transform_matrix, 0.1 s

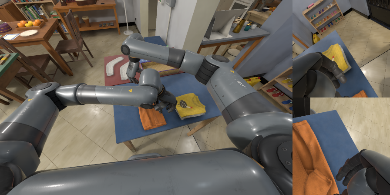R 592 -11 197, 27 -38 -88, -51 72 -47, 27, tips 17 25 124, 25 69 125, 6 68 124, -15 69 121. L 349 -128 193, -11 11 -99, -19 97 12, 27, tips 17 -25 124, 25 -69 125, 6 -68 124, -15 -69 121. Camera 122 -7 647, 57 -6 -82, -10 -99 0
right matrix: -0.819 -0.506 0.270 0.592 -0.574 0.724 -0.382 -0.011 -0.002 -0.468 -0.884 0.197; gripper: 0.027; thumb: 0.017 0.025 0.124; index: 0.025 0.069 0.125; middle: 0.006 0.068 0.124; ring: -0.015 0.069 0.121
left matrix: -0.976 -0.187 -0.108 0.349 -0.198 0.974 0.106 -0.128 0.086 0.125 -0.988 0.193; gripper: 0.027; thumb: 0.017 -0.025 0.124; index: 0.025 -0.069 0.125; middle: 0.006 -0.068 0.124; ring: -0.015 -0.069 0.121

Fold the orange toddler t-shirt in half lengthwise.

right matrix: -0.867 -0.447 0.219 0.583 -0.498 0.782 -0.374 -0.030 -0.004 -0.434 -0.901 0.191; gripper: 0.026; index: 0.025 0.068 0.125; ring: -0.015 0.068 0.121
left matrix: -0.957 -0.265 -0.118 0.348 -0.275 0.957 0.088 -0.114 0.090 0.117 -0.989 0.185; gripper: 0.026; index: 0.026 -0.069 0.125; middle: 0.006 -0.069 0.124
